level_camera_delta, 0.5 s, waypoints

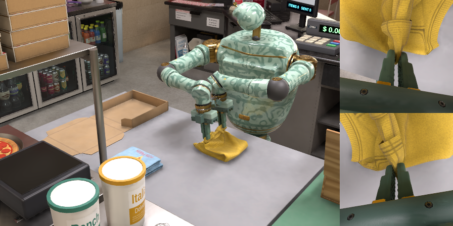R 149 881 1602, 11 99 -11, 75 -16 -64, 6. L 230 879 1707, 13 99 -11, -75 17 63, 8. Base. Camera 1810, -1 43 90, 100 1 0

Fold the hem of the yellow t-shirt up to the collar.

R489543507506500507500 L491543509506500507499 B500500500
